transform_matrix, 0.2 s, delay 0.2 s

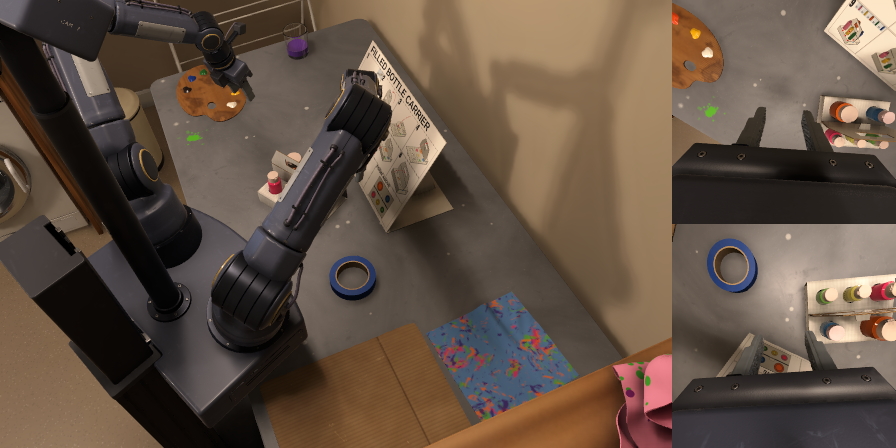R 482 -12 191, -26 -3 -97, -11 99 0, 52. L 468 350 243, 26 3 -97, 11 -99 0, 46. Base. Camera -164 -715 1250, 39 46 -80, 70 -71 -8
right matrix: -0.960 -0.113 -0.258 0.482 -0.109 0.994 -0.028 -0.012 0.259 0.001 -0.966 0.191; gripper: 0.052
left matrix: 0.960 0.108 0.257 0.468 0.104 -0.994 0.027 0.350 0.258 0.001 -0.966 0.243; gripper: 0.046
base: 0.000 0.000 0.000

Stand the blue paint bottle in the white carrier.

right matrix: -0.959 -0.113 -0.261 0.481 -0.109 0.994 -0.032 -0.103 0.263 -0.002 -0.965 0.226
left matrix: 0.960 0.108 0.257 0.468 0.104 -0.994 0.029 0.351 0.259 -0.001 -0.966 0.243
